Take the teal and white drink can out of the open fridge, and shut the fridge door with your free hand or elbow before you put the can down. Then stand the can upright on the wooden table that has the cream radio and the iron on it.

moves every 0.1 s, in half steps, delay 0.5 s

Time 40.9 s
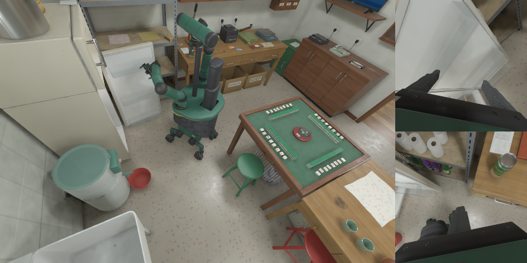C553 R501740701479596519561498579000e543684616 L391755607444565551566572479110e452707498

R485466503505502506500 L434516444531460496500e563442650
R483462502507502508500 L425520434534456496485e521466633
R487470500505502506500 L443510446526466500500e498486584
R493480499 L466500466516480502500e495494546
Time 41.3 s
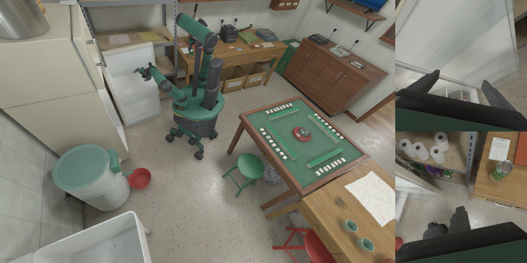C553 R498735701476595522563498578000e543685615 L381757599437561547571570504110e465698503

R497486500500500503500 L478500476510488503500
R497488500500500503500 L482502481509490502500
R497488500 L483504482510488500500e492500524
R496488499502502501500 L483500479509488502500
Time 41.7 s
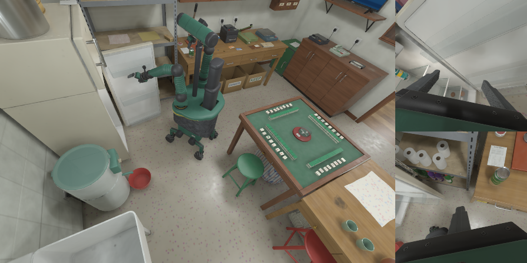C553 R496729702473593525564498577000e543685615 L368761588428556541569563536109e479685531

R497488498503502502500e506500499 L483496479510490503500e486502495
R498488499 L482500478510488503500e480500480
R497486500500500503500 L485504481510488500500
R494486501502502504500 L479506471512486501500
